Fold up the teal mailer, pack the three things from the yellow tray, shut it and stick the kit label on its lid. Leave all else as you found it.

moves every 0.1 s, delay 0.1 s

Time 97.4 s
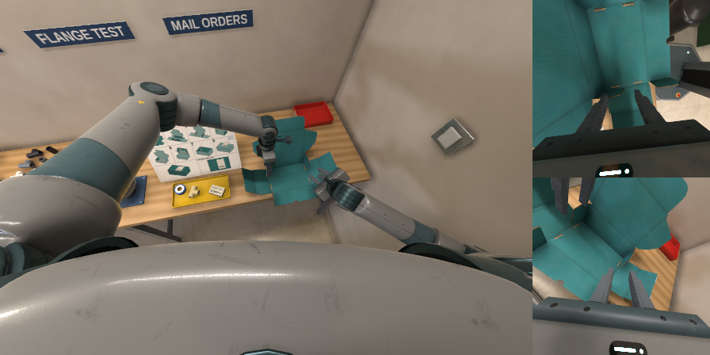C563 R558678343486570570564453560036e638624247 L503689357502600494518494402062e430581341 E501563

R484516461504474474500
R478528469504474474509
R475536475505474474500
R473539479505476475507
R473541481504479478500e478519507
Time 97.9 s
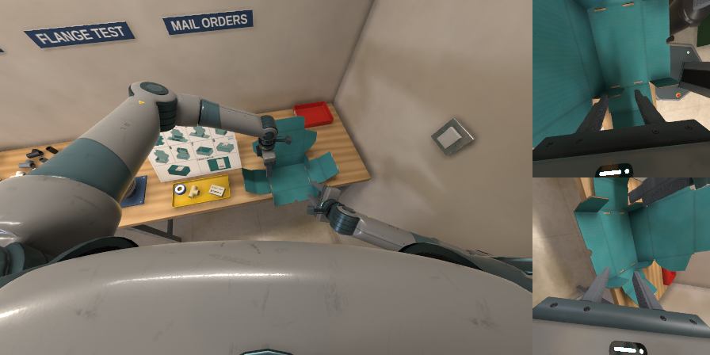C563 R550688328486570570513431572061e634627246 L503689357502600494518494402062e430581341 E501563

R476535484502484484500
R485521490501491491500
hold
R498502498
hold
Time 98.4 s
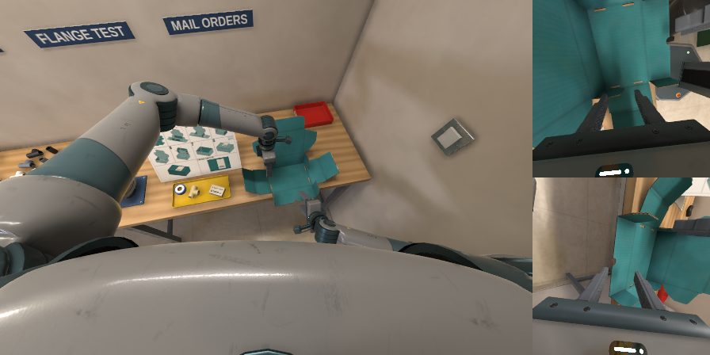C563 R543699323487571570487429569061e629631248 L504689357502600494518494402062e430581341 E501563

hold
hold
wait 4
R498510512
R497521522500499500500
R496526528
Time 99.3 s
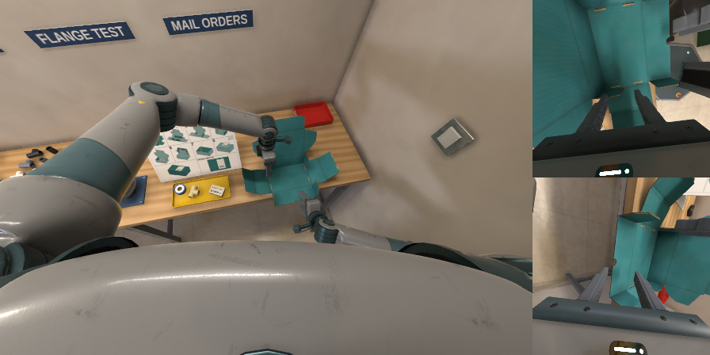C563 R543703327487571569487429569061e627632250 L503689357502600494518494402062e430581341 E501563

R496525526
R496522523500499500500
R497518520
R499503509498499499500
R500487498495500499488
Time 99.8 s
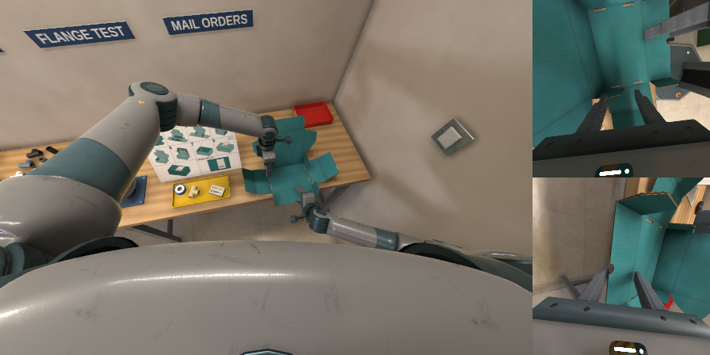C563 R542712336486571569486430570061e623635255 L504689357502600494518494402062e430581341 E501563

R501477494492500498500
R499477497489500498470
R498480504487500497500
R497484509486500497490
R496489511483500497490
